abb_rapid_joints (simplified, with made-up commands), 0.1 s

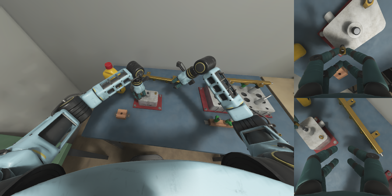R joints 32 40 -26 103 55 -84 80, 549 -210 175, 35 30 -89, 65 -76 0, 23, tips 19 -20 131, 19 19 131, -19 19 131, -19 -19 131. L joints 57 11 -64 75 -127 97 -86, 507 31 109, 0 0 -100, -77 -64 0, 9, tips 19 12 130, 19 -14 131, -19 -6 130, -19 6 130. Torso joints 919. Base. Head -3 56. Camera 126 -5 648, 56 -3 -83, -5 -100 0
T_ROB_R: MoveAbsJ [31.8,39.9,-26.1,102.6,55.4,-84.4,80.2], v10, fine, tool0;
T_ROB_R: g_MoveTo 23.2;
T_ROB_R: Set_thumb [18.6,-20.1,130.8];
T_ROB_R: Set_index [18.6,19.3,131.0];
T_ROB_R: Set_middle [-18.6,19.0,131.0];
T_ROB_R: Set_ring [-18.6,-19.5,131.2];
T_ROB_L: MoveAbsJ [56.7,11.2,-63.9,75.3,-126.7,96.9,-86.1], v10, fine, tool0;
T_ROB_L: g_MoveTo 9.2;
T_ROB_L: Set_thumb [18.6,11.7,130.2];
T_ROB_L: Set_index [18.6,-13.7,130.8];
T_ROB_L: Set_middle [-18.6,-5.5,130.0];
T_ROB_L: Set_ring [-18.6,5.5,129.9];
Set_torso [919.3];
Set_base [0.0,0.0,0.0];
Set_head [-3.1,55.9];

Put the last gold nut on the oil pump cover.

T_ROB_R: g_MoveTo 23.1;
T_ROB_R: Set_thumb [18.7,-20.2,130.7];
T_ROB_R: Set_index [18.6,18.4,130.3];
T_ROB_R: Set_middle [-18.6,19.4,131.1];
T_ROB_R: Set_ring [-18.6,-19.8,131.2];
T_ROB_L: MoveAbsJ [56.3,11.0,-64.3,74.5,-127.1,95.9,-86.4], v40, fine, tool0;
T_ROB_L: g_MoveTo 0.0;
T_ROB_L: Set_thumb [18.6,1.9,126.0];
T_ROB_L: Set_index [18.6,1.5,124.0];
T_ROB_L: Set_middle [-18.6,7.5,122.8];
T_ROB_L: Set_ring [-18.6,-7.4,122.7];
Set_base [0.0,0.1,0.0];
